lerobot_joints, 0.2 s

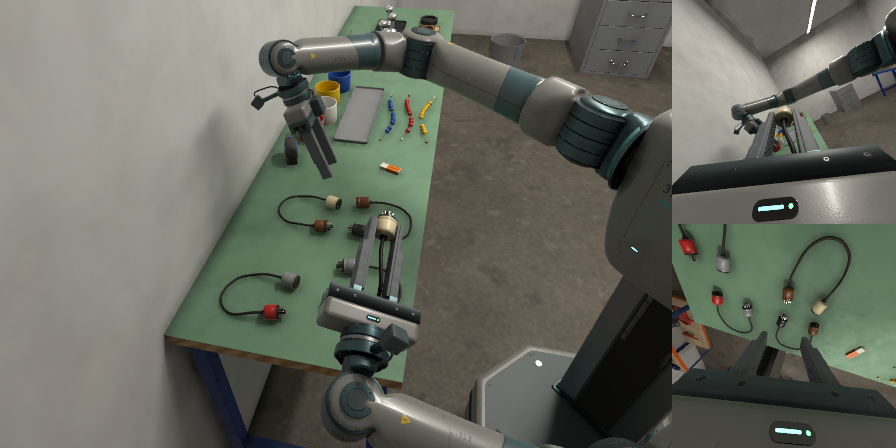R joints 106 86 -97 83 -68 111 -139, 414 -626 184, -20 36 -91, -63 -76 -16, 62. L joints 70 -6 -58 54 -27 82 -98, 532 -257 335, -68 -70 20, -72 61 -34, 31. Torso joints 640. Camera 850 141 829, -37 -63 -69, -85 53 -3
{"right_j1.pos": 106.3, "right_j2.pos": 86.0, "right_j3.pos": -97.0, "right_j4.pos": 83.0, "right_j5.pos": -68.3, "right_j6.pos": 111.1, "right_j7.pos": -139.3, "right_grip.pos": 48, "left_j1.pos": 70.0, "left_j2.pos": -6.2, "left_j3.pos": -57.9, "left_j4.pos": 54.4, "left_j5.pos": -26.9, "left_j6.pos": 81.7, "left_j7.pos": -98.3, "left_grip.pos": 24, "t1.pos": 640.0}

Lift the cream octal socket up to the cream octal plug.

{"right_j1.pos": 104.3, "right_j2.pos": 89.9, "right_j3.pos": -97.7, "right_j4.pos": 85.8, "right_j5.pos": -75.3, "right_j6.pos": 106.0, "right_j7.pos": -134.0, "right_grip.pos": 48, "left_j1.pos": 70.0, "left_j2.pos": -6.2, "left_j3.pos": -57.9, "left_j4.pos": 54.4, "left_j5.pos": -26.9, "left_j6.pos": 81.7, "left_j7.pos": -98.3, "left_grip.pos": 16, "t1.pos": 640.0}
